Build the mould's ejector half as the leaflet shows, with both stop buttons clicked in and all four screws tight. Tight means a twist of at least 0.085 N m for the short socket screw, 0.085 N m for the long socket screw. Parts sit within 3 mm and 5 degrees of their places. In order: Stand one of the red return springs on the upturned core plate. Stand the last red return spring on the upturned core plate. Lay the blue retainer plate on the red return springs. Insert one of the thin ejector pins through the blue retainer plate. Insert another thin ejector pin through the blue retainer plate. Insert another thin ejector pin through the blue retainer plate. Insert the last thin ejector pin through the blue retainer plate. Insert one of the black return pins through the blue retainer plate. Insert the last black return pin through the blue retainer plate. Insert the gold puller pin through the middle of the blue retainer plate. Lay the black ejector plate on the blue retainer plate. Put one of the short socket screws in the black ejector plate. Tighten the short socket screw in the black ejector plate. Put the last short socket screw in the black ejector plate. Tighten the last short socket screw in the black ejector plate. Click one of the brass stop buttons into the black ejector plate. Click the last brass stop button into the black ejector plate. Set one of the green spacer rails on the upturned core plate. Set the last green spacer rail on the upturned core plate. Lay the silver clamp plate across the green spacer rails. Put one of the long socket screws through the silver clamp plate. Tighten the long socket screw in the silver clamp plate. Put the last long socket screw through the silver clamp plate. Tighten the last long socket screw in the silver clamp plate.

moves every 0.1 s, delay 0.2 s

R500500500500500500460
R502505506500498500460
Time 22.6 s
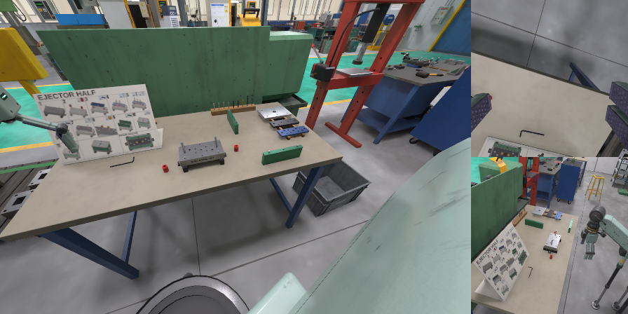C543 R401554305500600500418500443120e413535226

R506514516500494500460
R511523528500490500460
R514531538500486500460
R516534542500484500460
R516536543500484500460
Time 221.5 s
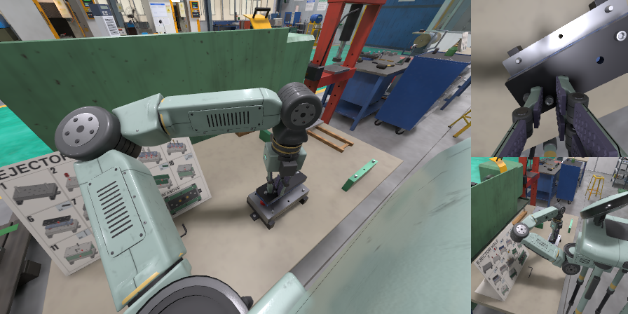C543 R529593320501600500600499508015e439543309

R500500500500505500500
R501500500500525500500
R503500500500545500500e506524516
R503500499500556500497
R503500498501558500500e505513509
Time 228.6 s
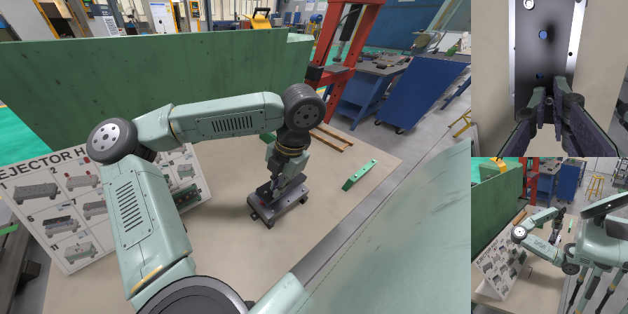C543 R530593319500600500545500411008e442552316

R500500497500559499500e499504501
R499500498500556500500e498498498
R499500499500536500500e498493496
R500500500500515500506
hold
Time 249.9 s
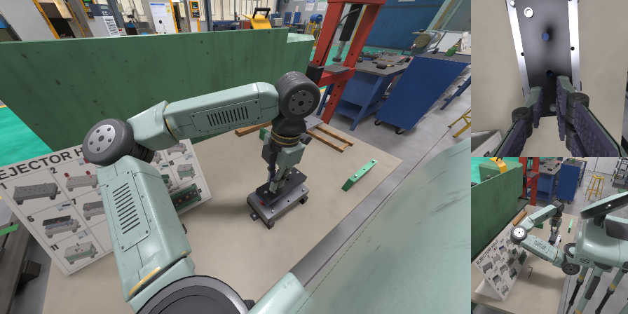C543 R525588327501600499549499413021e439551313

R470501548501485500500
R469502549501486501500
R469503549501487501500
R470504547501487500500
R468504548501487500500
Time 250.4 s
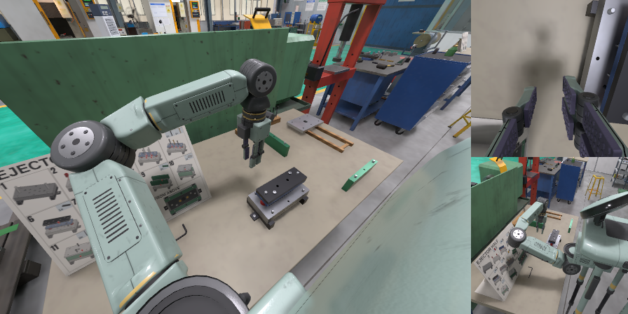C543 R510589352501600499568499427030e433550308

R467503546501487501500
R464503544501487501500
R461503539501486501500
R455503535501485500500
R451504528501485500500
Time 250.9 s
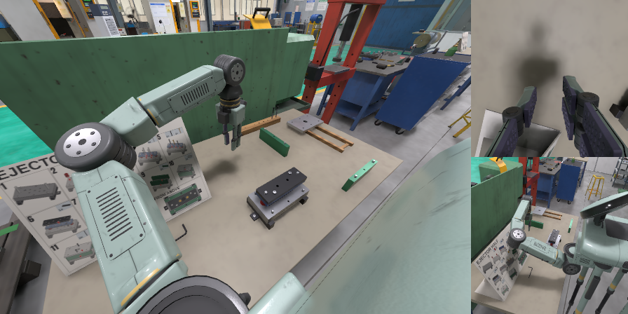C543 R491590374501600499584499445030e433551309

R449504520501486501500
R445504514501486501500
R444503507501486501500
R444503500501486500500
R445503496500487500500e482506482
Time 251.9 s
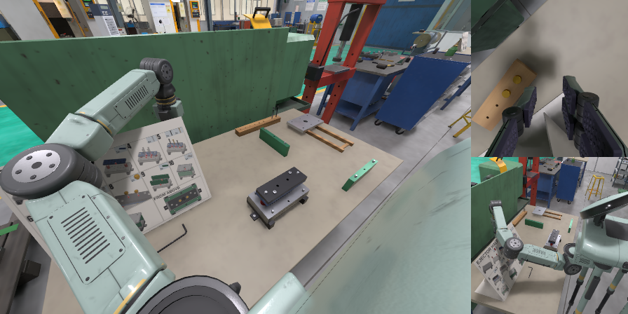C543 R435594381500600500600500494030e419555295

R479510498
R491506499500500501500
hold
hold
R500499500
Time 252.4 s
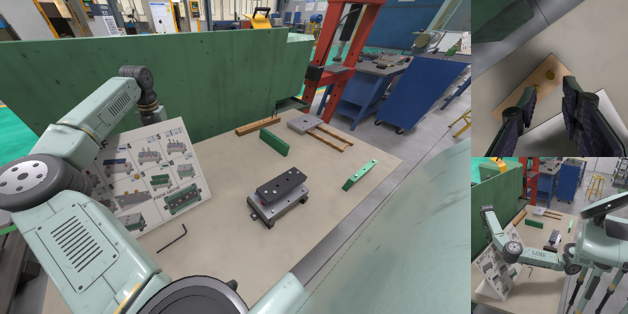C543 R425598380500600500600500500030e417557292

hold
hold
Re502488498
Re505476495
Re508469494
Re511469495
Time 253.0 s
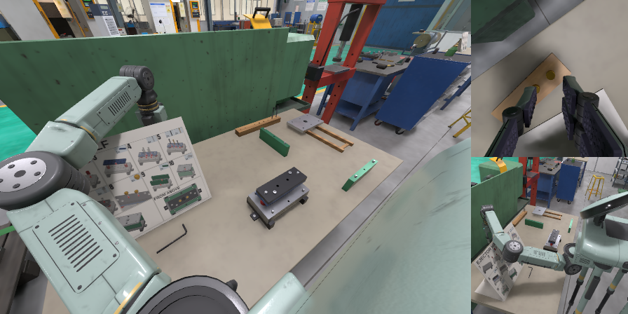C543 R425598380500600500600500500030e418552291

Re513469496
Re514472498
Re515473499
R500500500e513479499
Re507489500
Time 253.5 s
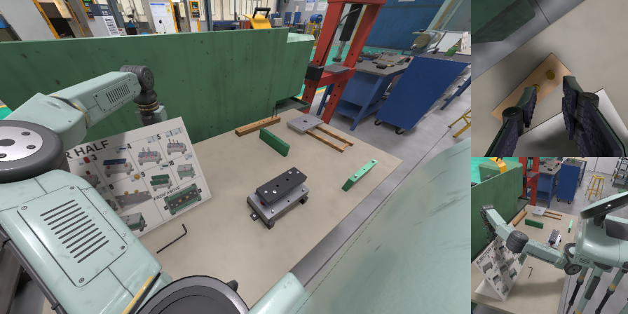C543 R425598380500600500600500500030e425537290

hold
hold
R500502500
R500510500e495508500
R500519500e490516501
R500525500e486522500
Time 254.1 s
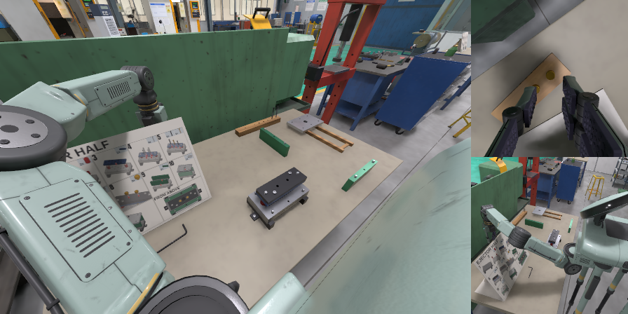C543 R425598380500600500600500500030e426535290

R500527500500501500500e486524500
R500528500e487525501
R500526500e489524501
R501515500
R501506500
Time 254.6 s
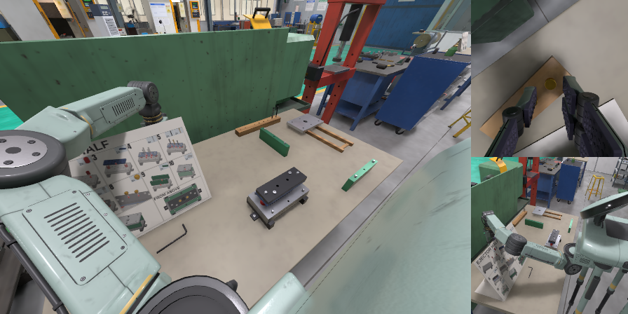C543 R425611380500600500600500499030e419547290

hold
R500500500
hold
Re504491500
Re510481501
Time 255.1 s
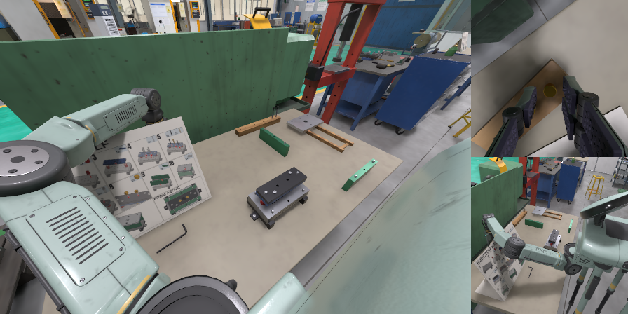C543 R425614380500600500600500499030e419548290

Re514475502
Re515476503
Re514480503
hold
hold
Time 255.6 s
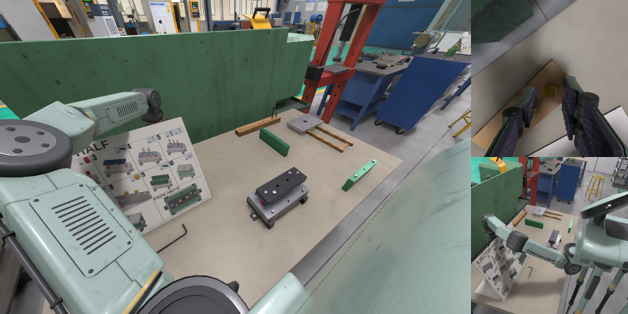C543 R425614380500600500600500499030e425537291

hold
R500506500
R500511500e493511500
R500510500
hold
hold
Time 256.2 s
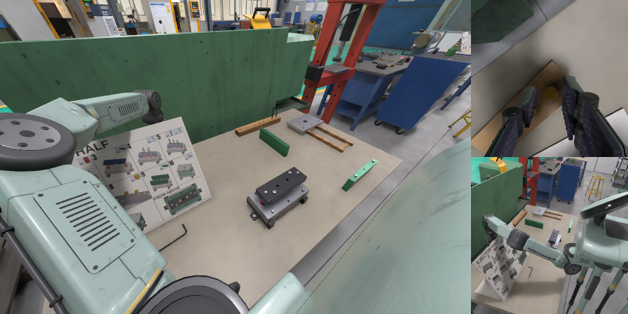C543 R425617380500600500600500499030e424539291

R500500500500500500470
hold
hold
hold
hold
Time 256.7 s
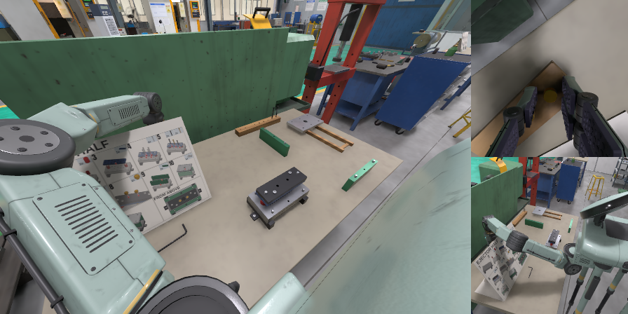C543 R425617380500600500600500499023e424540291

hold
hold
hold
hold
hold
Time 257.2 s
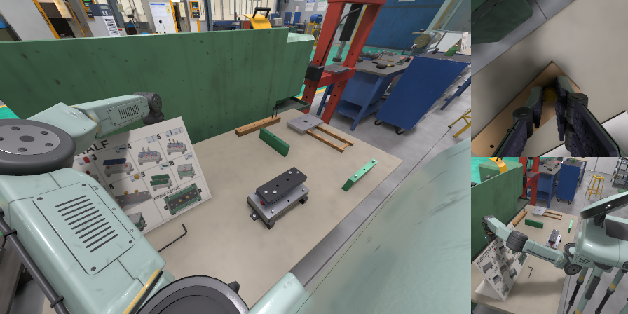C543 R425617380500600500600500499014e424540291

R500492500e497502498
R503485500e495504497
R515480500500501500500e495505497
R531480500500503500500e497506500
R545483500500505500500e498509504
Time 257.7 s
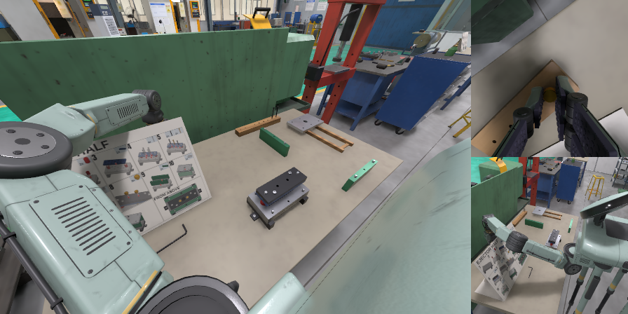C543 R426613380500600500600500499013e422541290

R552486500499505500500e498517509
R555489500499505500500e500522515
R556489500500506500500e504517517
R555490500500506500500e511505517
R555489499500506499500
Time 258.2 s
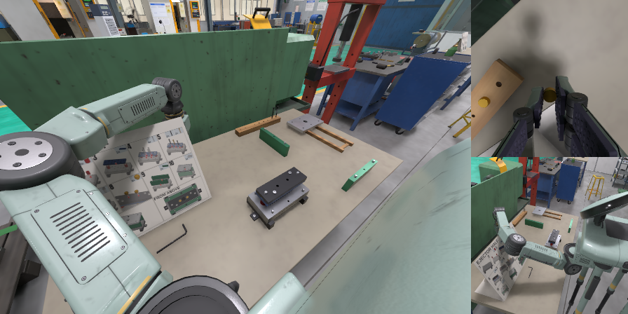C543 R451605380500600500600500490013e422548295

R554489493500505499500
R553488485500506499500
R549489475500506500500e505501506
R544489469499506500500e501504504
R541490464499505500500
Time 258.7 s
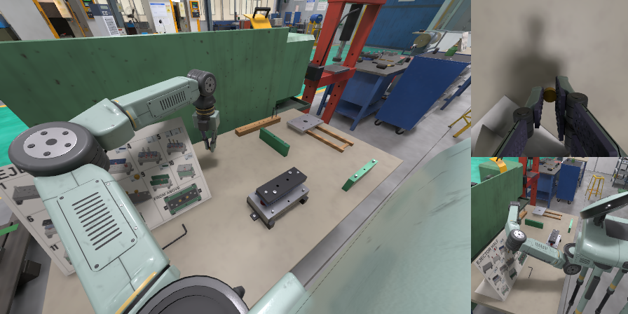C543 R479599376500600501598500480013e428546301

R539489462499505499500
R540489460500506499500
R539490461499506499500e504504506
R539490461499505500500e507507511
R539490461499505500500
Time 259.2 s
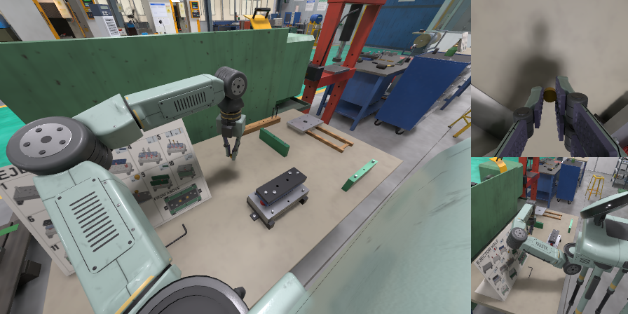C543 R500594357500600501595501470013e430544302

R539489461499505500500
R540489460499506499500
R540490461499506499500e520501518
R538493463499506500500e522505521
R531500470499504500500e519502516
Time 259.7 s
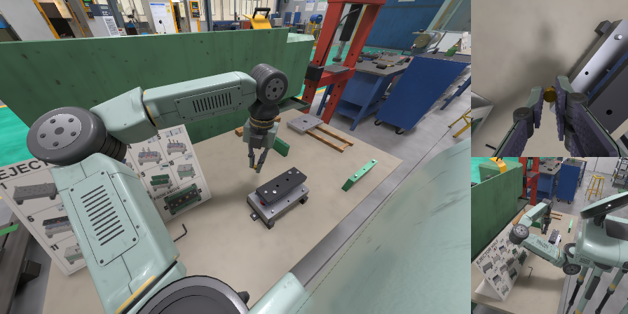C543 R521588336500600501592501461013e438541307

R521506479500503500500
R510506490
hold
hold
hold
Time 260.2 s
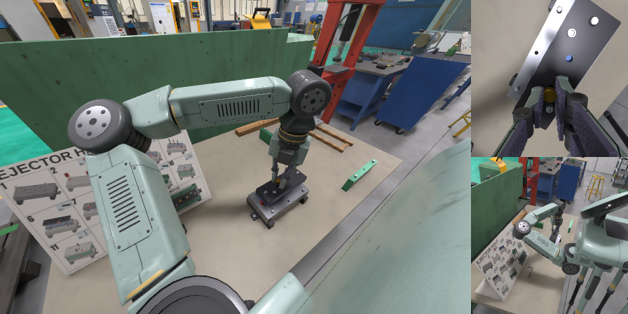C543 R532589325499600501590501455013e444541312

hold
R500503500499500499500
R501506500
R500507500
R500505500
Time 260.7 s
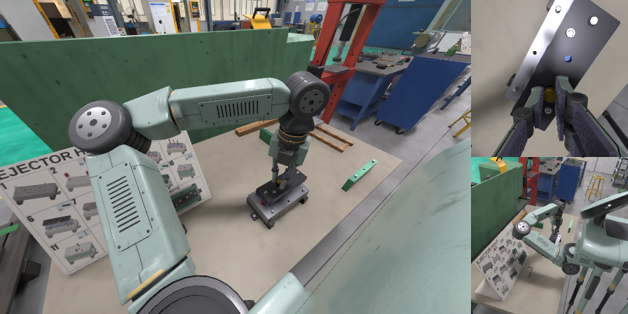C543 R532590325501600500590499456013e443542312

R500505500
R500505500
R500507500
R500507500
R500507500
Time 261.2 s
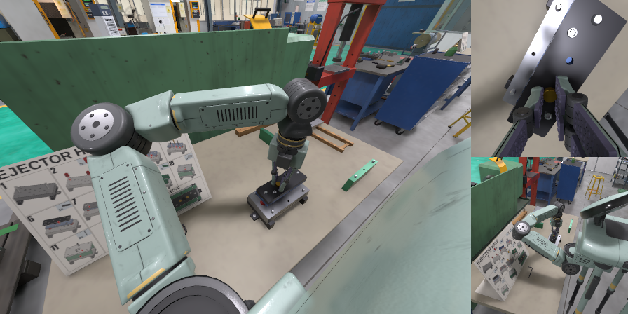C543 R532593325501600500590499455013e443543312

R500509500
hold
R500508500
R500503500
R500498500
R501497500
hold
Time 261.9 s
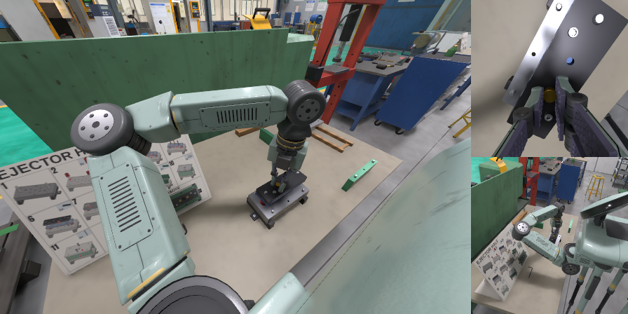C543 R532593325500600500590500456013e443543312

hold
R500498500500500500510
R500498500500500500509
R500499500
hold
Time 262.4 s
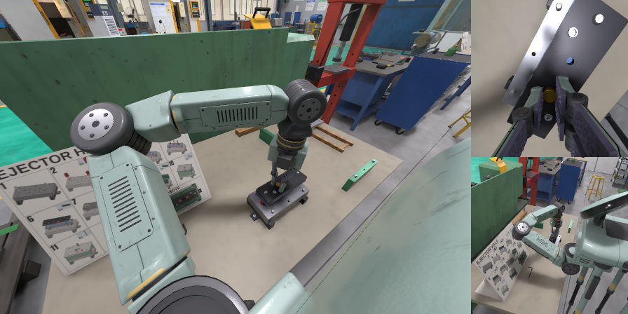C543 R532593325500600500590500456019e443543312

hold
hold
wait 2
R496489504500500500507
R489478511500499500500
R477479523500492500500
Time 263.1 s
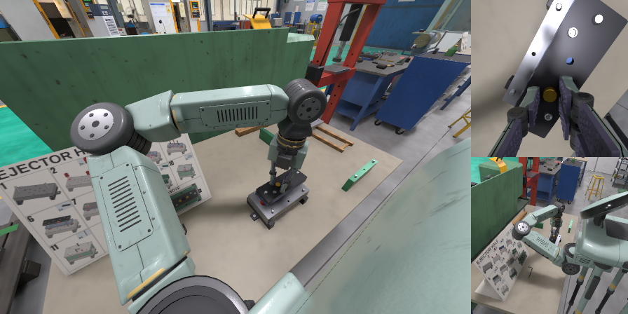C543 R532591326500600500590500455023e443542312

R467487533500486500500
R459492540500483500500e480505486
R458493542500484500500
R458495541500485501500
R459495541500485501500
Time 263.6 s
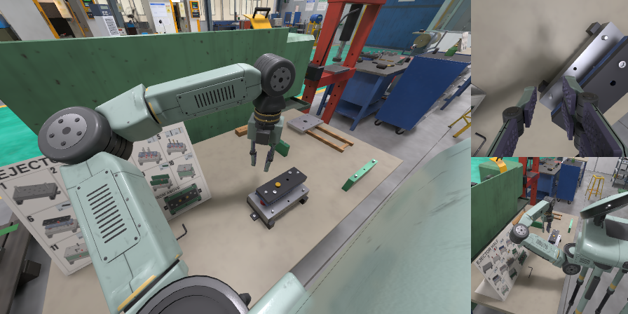C543 R515583342501600499597499476030e435543305

R458495542501484501500
R459494542501485500500
R459494542501485501500
R458494541501485501500
R457494539501484501500
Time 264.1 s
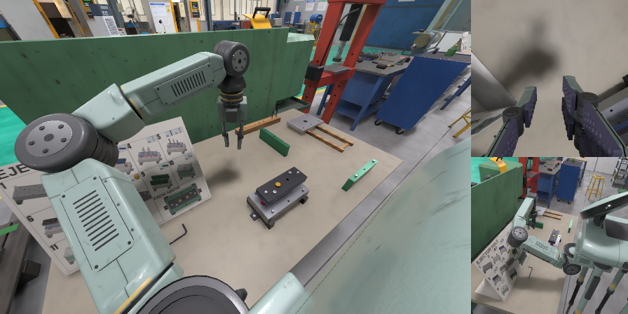C543 R493581364501600499600499503030e431543302

R455494534501484501500
R450494524501484501500
R446494514501484501500
R443494504501484501500
R443494497500485500500
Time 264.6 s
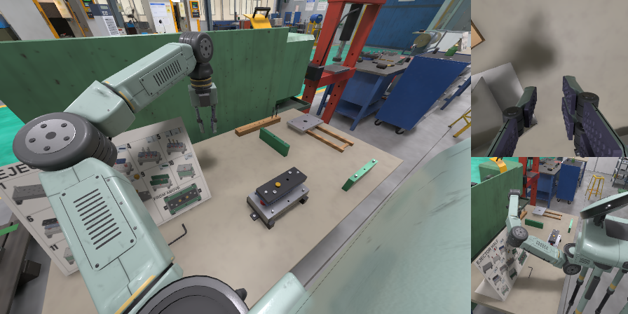C543 R468577378501600500595500532030e430542301

R443495493500485500500e483502482
R442495493500485501500
R442495493500485501500
R444496494500485501500
R447507494500485501500
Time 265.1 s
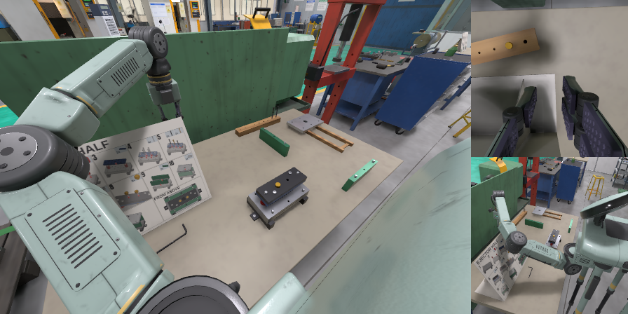C543 R438575376501600500583500556030e422543292

R455521494500487500500
R470538497500492500500
R486548499
R497546500
R500536500
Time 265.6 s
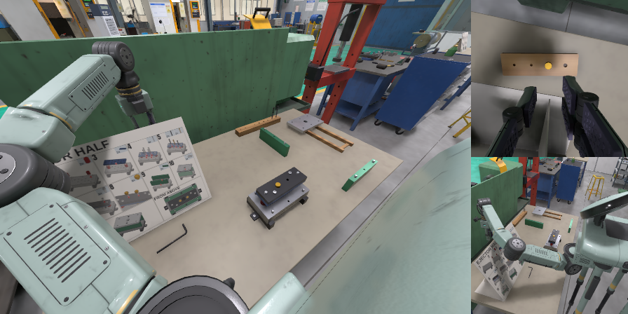C543 R418588374501600500571500570030e416549286

R501519500
hold
R500500500
hold
hold
R501500500e503488498
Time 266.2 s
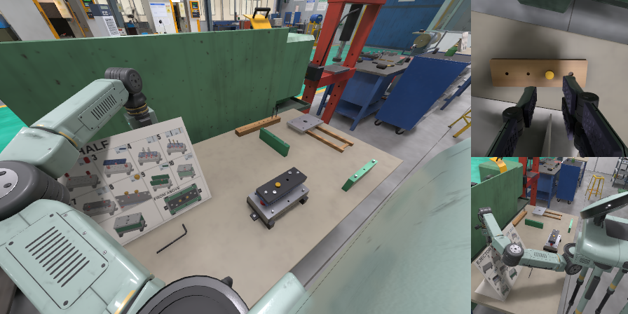C543 R418598374500600500571500570030e413554285

Re507476496
Re510469495
Re513468496
Re514470498
Re515473499
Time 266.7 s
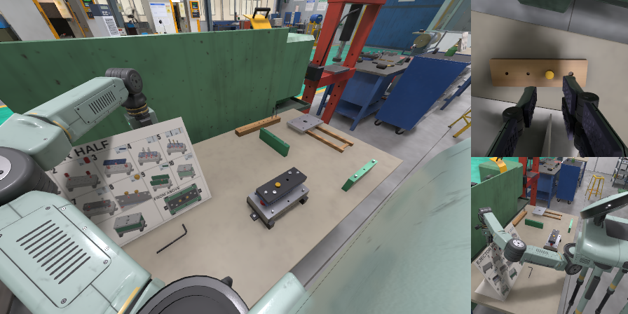C543 R419598374500600500571500570030e417542283

Re515475500
hold
hold
hold
hold
